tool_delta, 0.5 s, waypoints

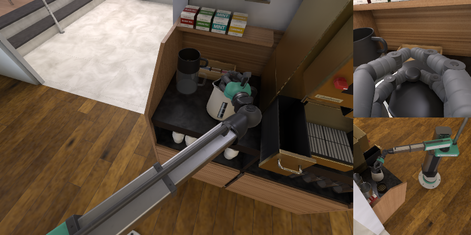R 236 464 527, 1 20 98, 100 8 -3, 0, tips 18 -8 146, 18 5 146, -18 15 147, -18 -13 146. Camera 703, 1 83 56, 100 -1 0

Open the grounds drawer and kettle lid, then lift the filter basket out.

R523516492508509540501t500502499i500495498m500493497r500505498
